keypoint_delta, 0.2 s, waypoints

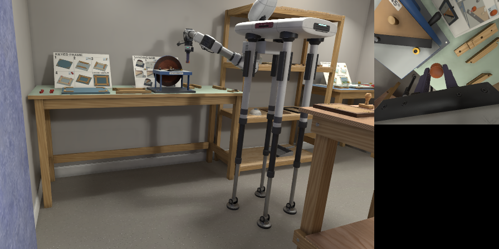R 7 47 2334, 1 100 1, 6 -1 100, 31. Base. Camera 1111, 1 25 97, 100 -5 0

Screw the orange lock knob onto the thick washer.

R464488448506499529492500467
